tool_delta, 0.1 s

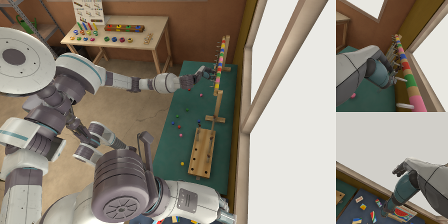R 6 508 49, 0 100 0, 97 0 -26, 119, tips 21 -14 152, 30 130 154, 6 130 155. L 211 972 913, 87 49 1, 1 0 -100, 3, tips 21 -43 153, 24 -76 154, 9 -56 78. Base. Camera 1253, -11 83 54, 99 13 0

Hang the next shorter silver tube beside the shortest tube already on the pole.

R500500500t500500500 L499500501500500500502t500501500i500498500m500500500 B500500500
